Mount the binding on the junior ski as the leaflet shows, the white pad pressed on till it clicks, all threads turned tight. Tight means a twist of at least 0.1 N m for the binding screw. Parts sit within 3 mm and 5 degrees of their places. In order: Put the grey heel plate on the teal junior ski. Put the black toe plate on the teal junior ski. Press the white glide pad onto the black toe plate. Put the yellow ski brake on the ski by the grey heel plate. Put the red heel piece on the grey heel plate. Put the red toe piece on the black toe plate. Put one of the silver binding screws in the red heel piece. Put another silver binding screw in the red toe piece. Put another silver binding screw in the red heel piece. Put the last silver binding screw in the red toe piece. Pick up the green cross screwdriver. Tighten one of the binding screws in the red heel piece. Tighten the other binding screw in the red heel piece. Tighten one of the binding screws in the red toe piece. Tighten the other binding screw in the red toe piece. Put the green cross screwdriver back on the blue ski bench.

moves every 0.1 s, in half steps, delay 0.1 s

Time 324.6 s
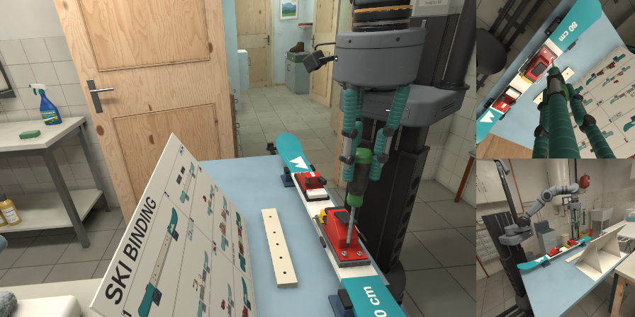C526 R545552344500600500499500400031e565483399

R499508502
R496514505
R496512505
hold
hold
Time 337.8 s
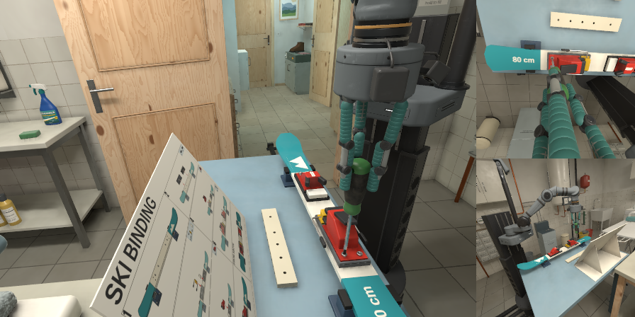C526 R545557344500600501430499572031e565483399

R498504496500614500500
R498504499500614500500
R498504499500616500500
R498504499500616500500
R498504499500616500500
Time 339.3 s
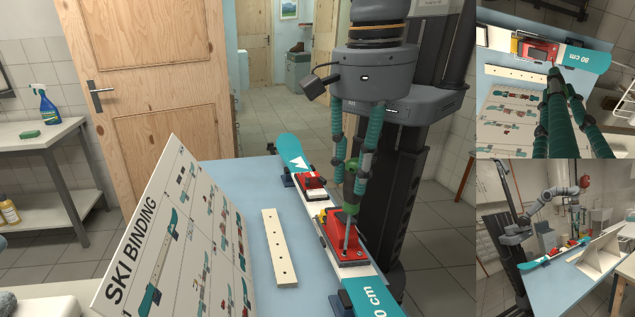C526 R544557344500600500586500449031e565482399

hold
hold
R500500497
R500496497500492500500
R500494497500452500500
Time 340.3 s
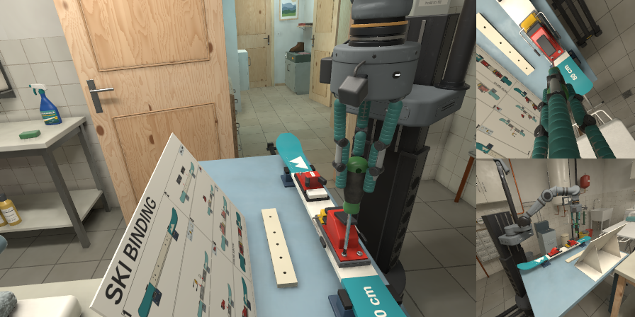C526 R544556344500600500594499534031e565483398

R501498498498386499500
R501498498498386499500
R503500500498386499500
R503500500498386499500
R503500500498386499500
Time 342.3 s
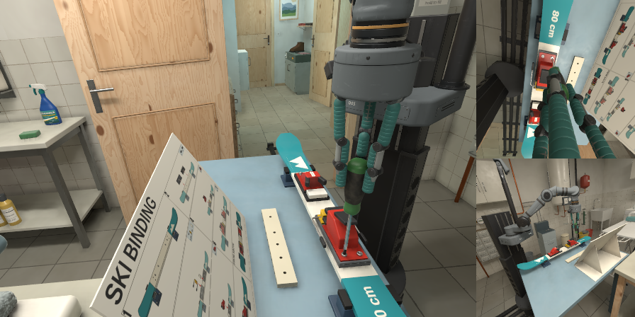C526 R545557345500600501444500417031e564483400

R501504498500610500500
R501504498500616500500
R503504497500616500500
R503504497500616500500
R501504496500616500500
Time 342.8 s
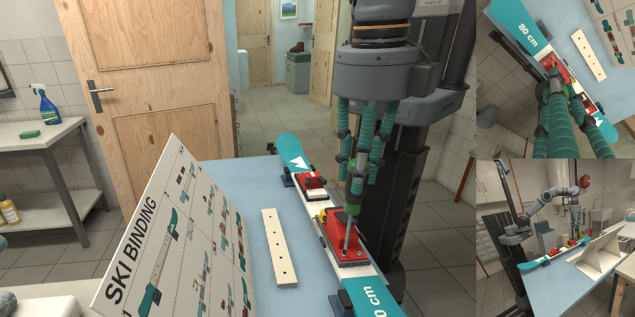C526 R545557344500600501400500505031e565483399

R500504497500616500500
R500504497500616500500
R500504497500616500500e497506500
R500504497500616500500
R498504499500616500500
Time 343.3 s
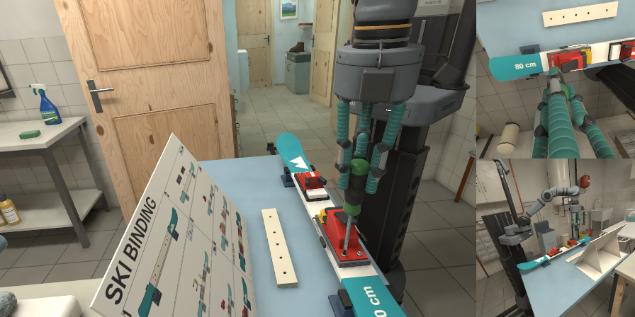C526 R545557344500600501447499585031e565483398

R498504499500616500500
R498504499500616500500
R498504499500616500500
R498504499500616500500
R498504499502618501500
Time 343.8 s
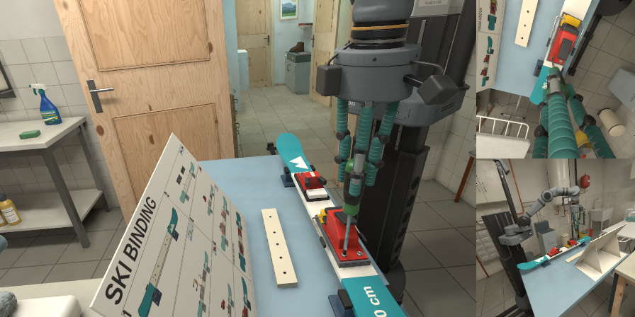C526 R544557344501600500558499582031e565483398

R498504499502616501500e500500503
R500504500500616503500
R499504502499616502500
R499504502500616500500
R498504499500608500500
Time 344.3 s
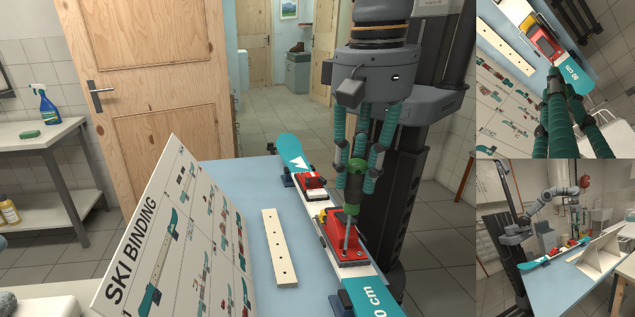C526 R544557344500600500600500499031e565482399

R501504498502568501500
R501504498500526500500
Re493504505
hold
hold
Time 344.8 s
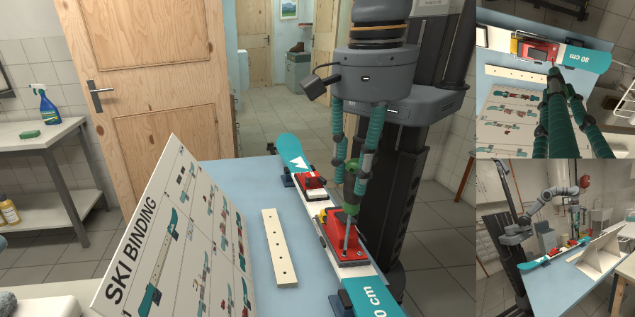C526 R544557344500600501586500449031e565482399

R500500500500500500500
R501496498500492500500
R500494497500452500500
R500496497498410499500
R498500499498390499500
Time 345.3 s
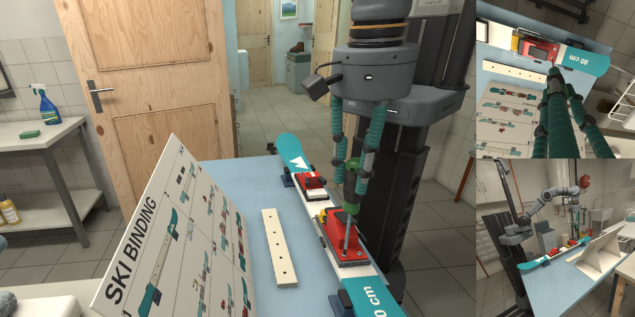C526 R544556344500600501593500463031e565482399

R500500497498386499500
R501498498498386499500
R503498497500386500500
R504500498500386500500
R503500500498386499500
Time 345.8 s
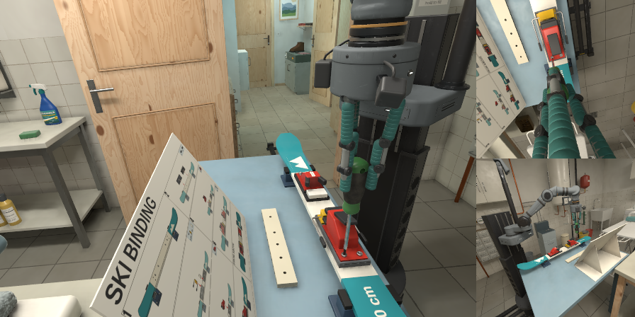C526 R544556344500600500578500562031e565483398

R503500500498386499500
R502498501498386499500
R503500500498386499500
R502500501500386497500
R502500501501386498500
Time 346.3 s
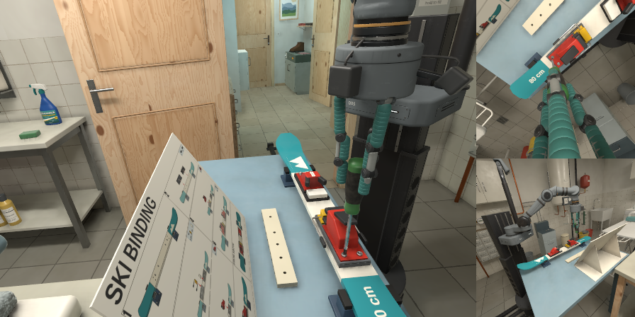C526 R545556344500600500472500596031e565483399

R500500500500388500500
R502500501498386499500
R502500504498386499500
R500500503498386499500
R499500502500386500500
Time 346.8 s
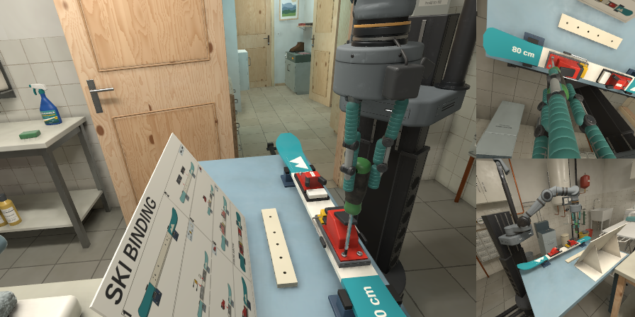C526 R545556344500600500403500522031e565482400

R499500502500386500500
R499500502500386500500
R499500502500386500500
R499500502500394500500
R499504502500434500500
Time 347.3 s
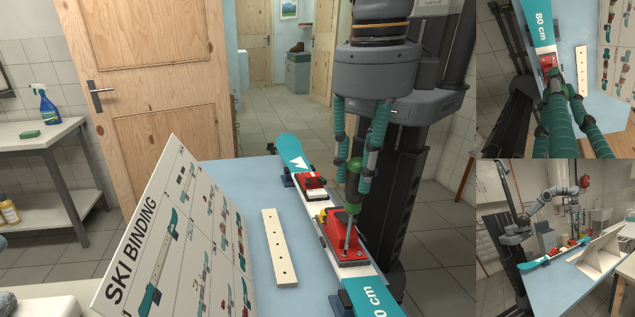C526 R545556345500600500426500433031e565482400

R499508502500484500500
R500506500500544500500e494508501
R501504498500590500500
R501504498500610500500
R503504497500616500500
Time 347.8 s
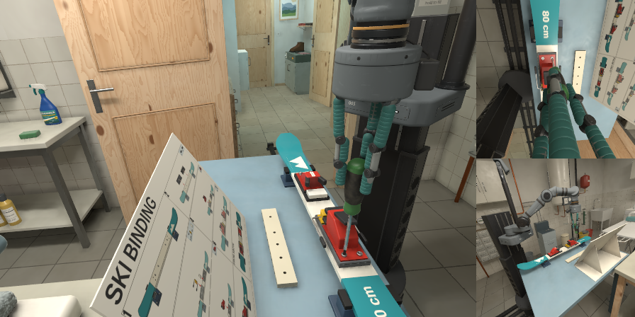C526 R545557345500600500423500436031e564483400

R501504496500616500500
R501504496500616500500
R500504497500616500500
R500504497500616500500
R498504496500616500500
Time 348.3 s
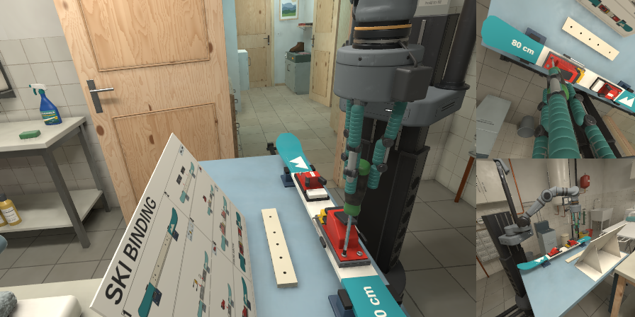C526 R545557344500600501407500536031e565483399

R500504497500618500500e496506499
R500504497500618500500
R498504499500616500500
R497504497500616500500
R500504497502616501500
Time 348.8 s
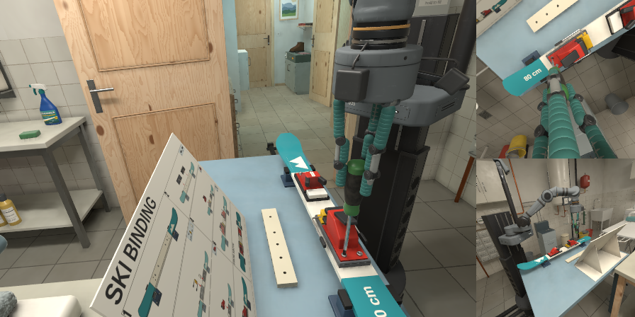C526 R544557344500600500487500599031e564484399

R500504497500616503500
R498504499499616502500
R497504500500616500500
R497504500500616500500
R498504499502616501500
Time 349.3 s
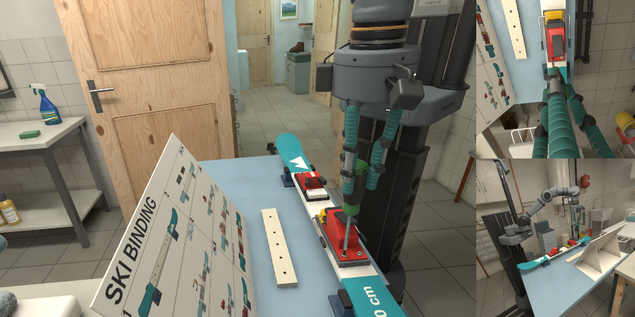C526 R544557344500600500581499559031e565483398

R500504500502616501500e497504503
R499504502500618503500
R499504502499610502500
R499504502500568500500
R498504499500526500500
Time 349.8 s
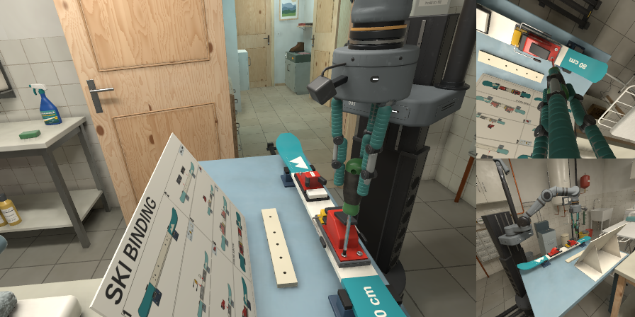C526 R544557344500600500591500459031e565482399

hold
hold
R500500497
R500496497500492500500
R500494497500456500500
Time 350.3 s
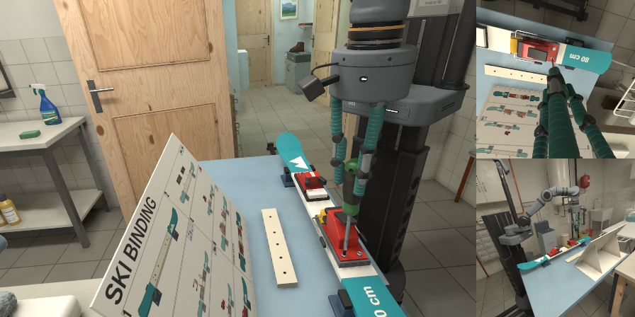C526 R544557344501600500586500450031e565482399

R501496498499418502500
R501498498498400499500
R500500497498396499500
R500500497498396499500
R501500498500394500500
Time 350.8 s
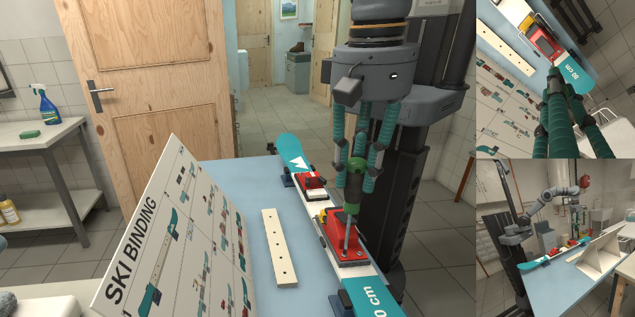C526 R544557344500600500596500527031e565483399

R503498497498394499500
R504500498498396499500
R503500500498396499500
R501500498498396499500
R500500500498396499500
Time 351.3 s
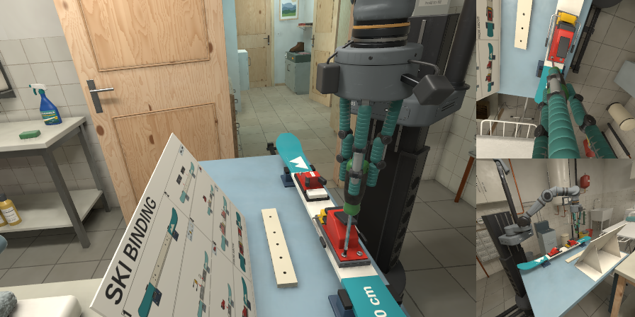C526 R544556344500600500531500595031e565483398

R502500501498396499500
R503500500498396499500
R503500500500396500500
R502500501500396500500
R502500501498402499500
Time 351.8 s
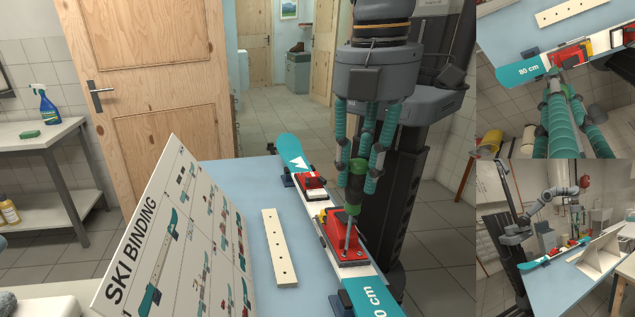C526 R545556344500600500446500584031e565483399

R499508502498438499500
R500514500500486500500
R500512497500544500500
R501510496500590500500e494510498
R498510496500612500500e494510498
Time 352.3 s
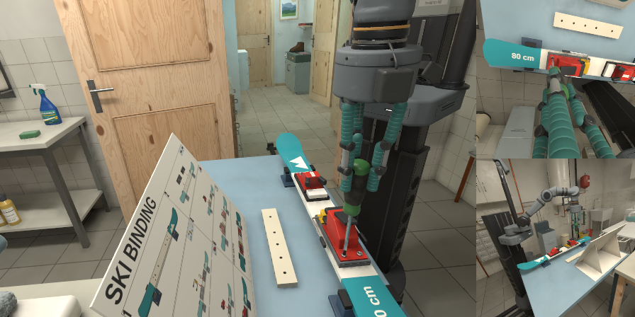C526 R545557344500600500422500562031e565483399

R498510496500616500500
R497510497498616499500
R497510497500616500500
R497510497500616500500
R498510496500616500500
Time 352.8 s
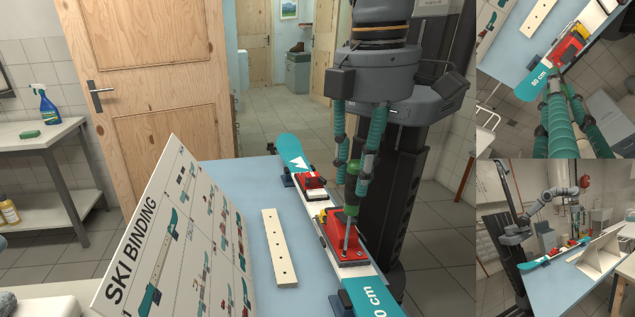C526 R544557344500600500525500597031e565483399

R497510497500616500500
R497510497500608500500
R498510499500568500500
R500510497500526500500
hold
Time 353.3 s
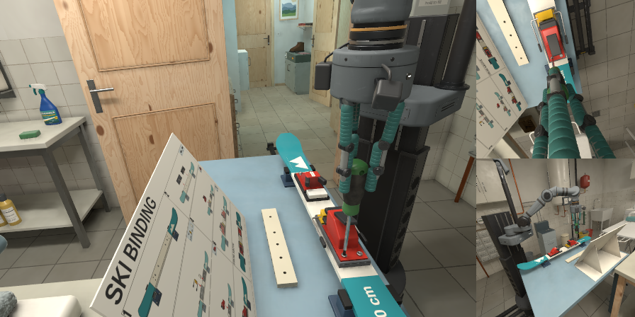C526 R544557344500600500588500548031e565483399

hold
R498510499500534500500
R498510499500568500500
R498510499500580500500
R498510499500576500500e494504501
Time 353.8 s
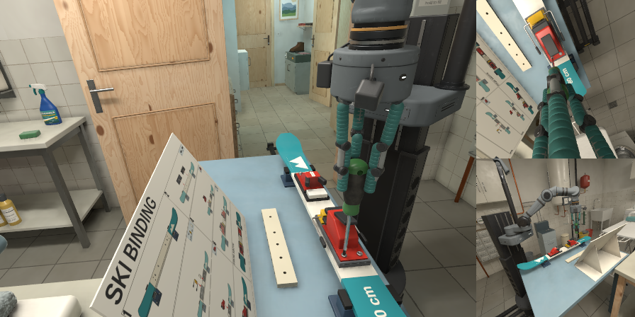C526 R544557344500600500598500518031e565482399

R498510499500550500500
hold
hold
hold
R498498496501498498500
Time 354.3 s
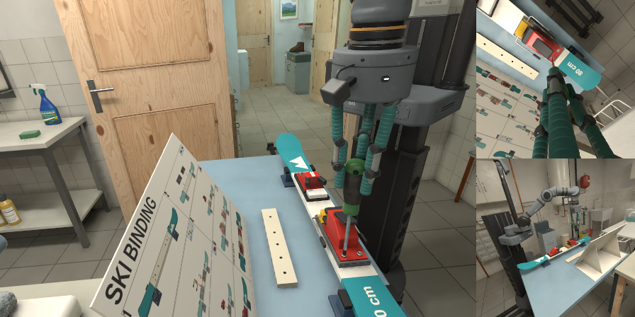C526 R544557344500600500600500491031e565483399

R498484496501490498500
R498458499498492499500
R502434501497496500500
R499420504
R499414502502496501500
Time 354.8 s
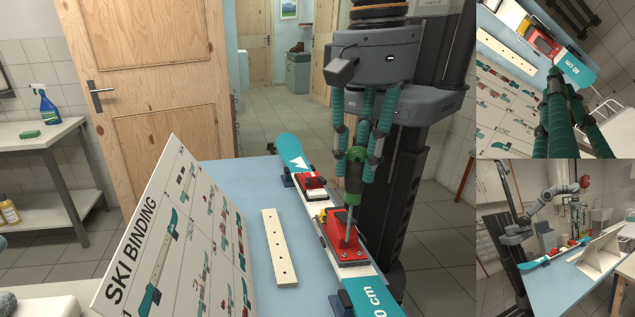C526 R544547344501600499600499496031e566482398

R500420513502474501500
R503432528503446500500
R500454544503428500500
R498482550501420498500
R495498553501414498500
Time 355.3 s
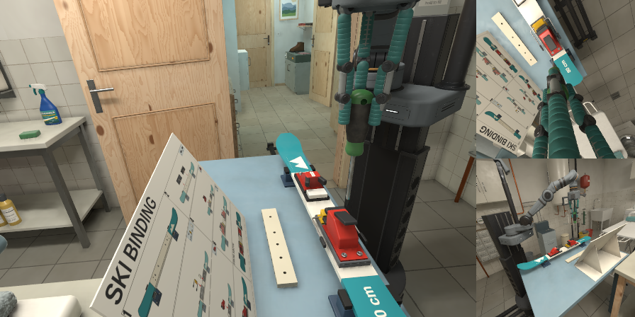C526 R543530350500600500593500538031e567477401

R496498551498412499500
R498498550498412499500
R499498551498412499500
R496500551501412498500
R496500551501412498500
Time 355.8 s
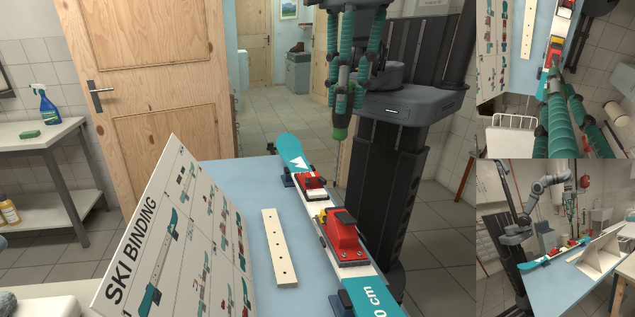C526 R543530364500600499535501594031e568466418

R498500550501412498500
R498498550500412500500
R499498551501412498500
R496500551501412498500
R495500550501412498500
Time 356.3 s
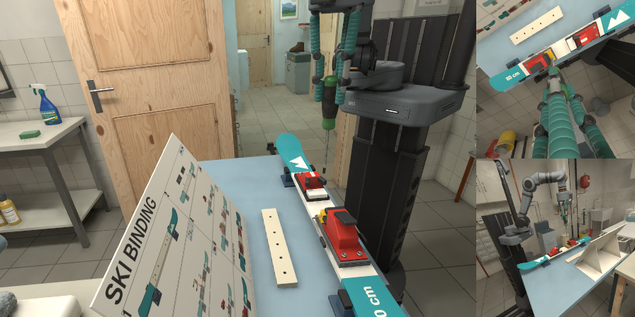C526 R542529378500600500454500589031e568460432

R498498550501412498500
R498498550501412498500
R498500550501412498500
R496500551501410498500
R496500551501410498500
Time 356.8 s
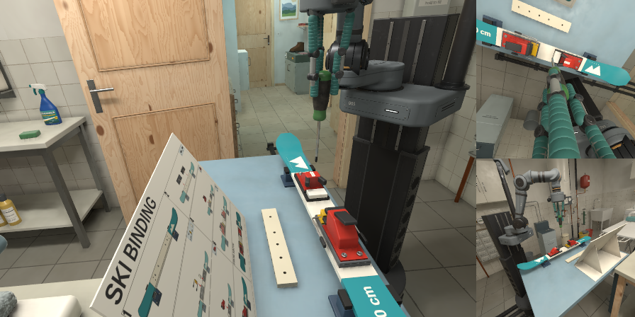C526 R541529390500600500406500534031e568458442

R498498550500412500500
R498498550500412500500
R498500550501412498500
R496500551501412498500
R496500551501410498500
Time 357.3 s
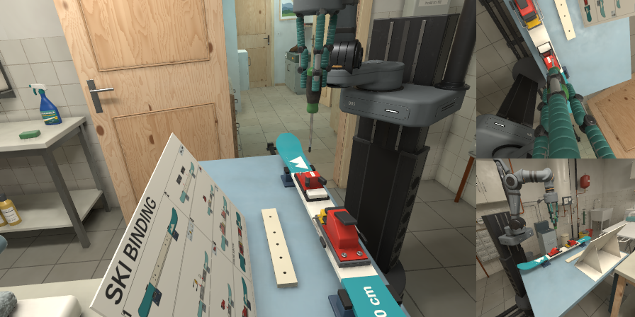C526 R540529405500600500416500445031e569455458

R498500550501410498500
R498498550501412498500
R496500549500412500500
R497518544500420500500
R499548538501432498500
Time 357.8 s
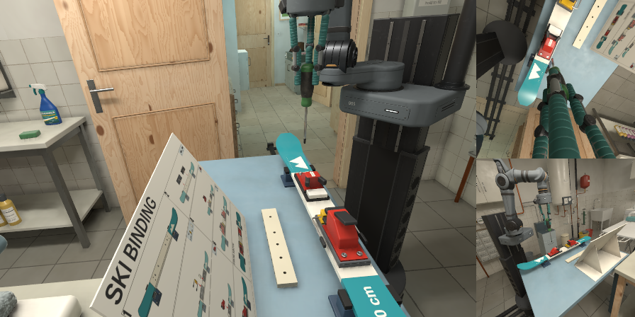C526 R539529417500600500476500403031e570455468

R500572526501454498500
R500584510
R500576503
R500556500
R500532500
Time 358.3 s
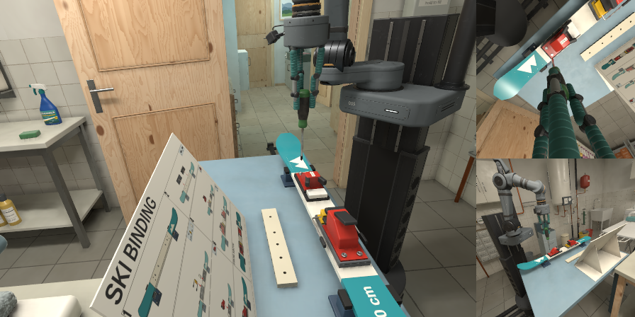C526 R539549423501600501511501401031e568455469

hold
hold
R500500500
R501510498
R500516497500498500500
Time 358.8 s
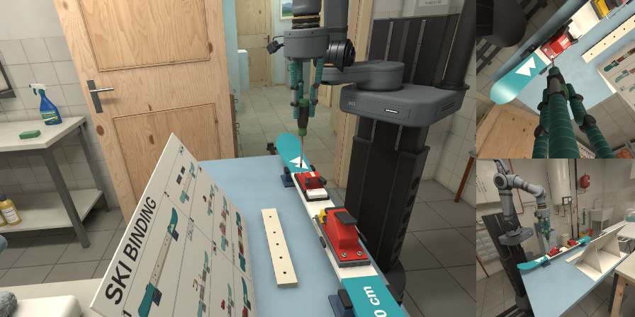C526 R539552423500600500511500401031e568455469

R498512499
R500504500
hold
hold
R500502500
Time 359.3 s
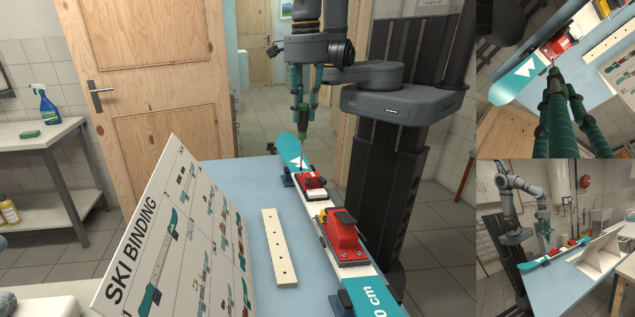C526 R539554423500600500511500401031e567455468

R500504500
R500508500
R500512500
hold
hold
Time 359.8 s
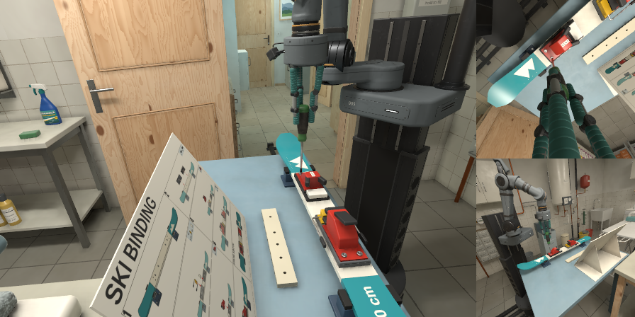C526 R539556423500600501511501401031e567456467

R502504501500546500500
R502504501500592500500e499500504
R503504500500608500500
R503504500500610500500
R501504498500612500500
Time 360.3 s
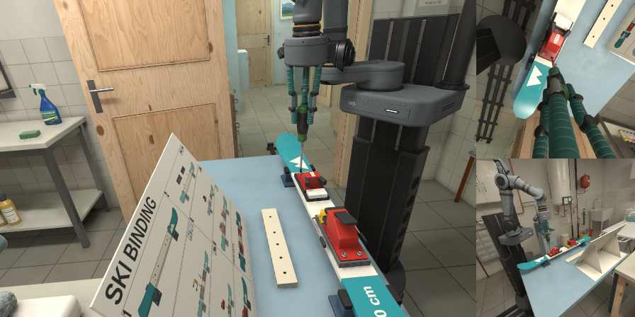C526 R539556423500600500450500413031e567455467

R503504497500610500500
R501504498500610500500
R501502498500610500500
R501502498500610500500
R503502497500610500500
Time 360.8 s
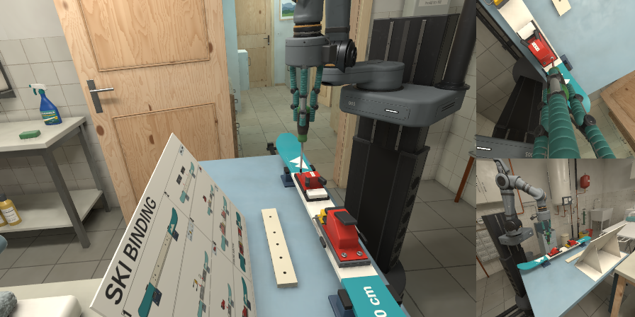C526 R540556423500600501401500488031e568455466

R500502497500610500500
R500502497500610500500
R500502497500610500500
R501502498500610500500
R501502498500610500500
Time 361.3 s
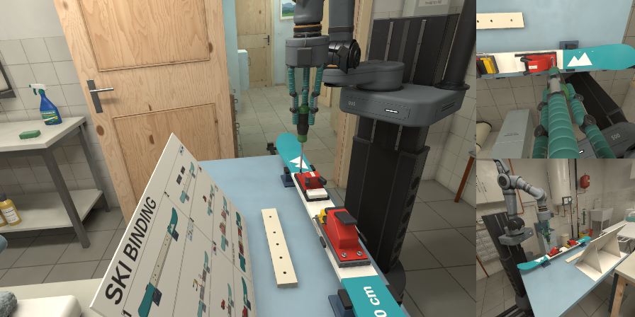C526 R540556422500600501438499579031e570455463

R500502497500610500500e504498495
R500502497500610500500
R498502499500610500500
R498502499499610502500
R500502500499610502500
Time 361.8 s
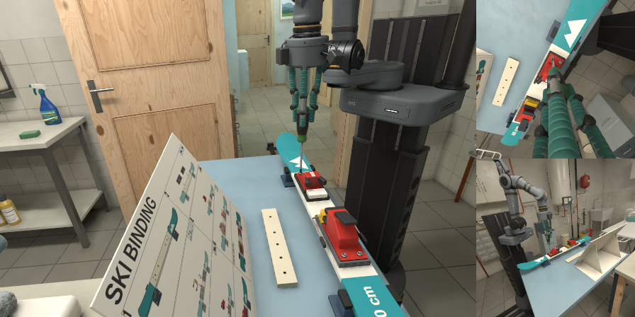C526 R539556422500600501545499589031e573454460

R498502499500610500500
R498502499500610500500
R500502500500610500500
R500502500499610502500
R500502500500610500500
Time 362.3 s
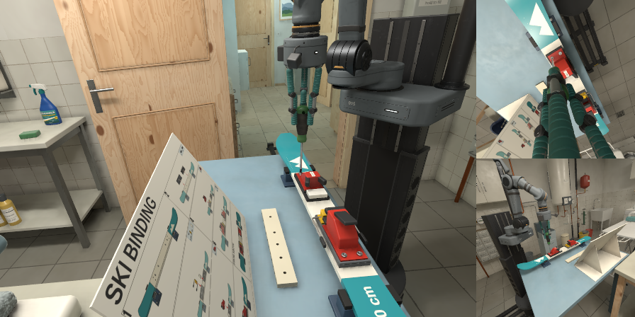C526 R539557422500600501598500517031e576454457

R500502500500602500500
R500502500500564500500
hold
hold
hold
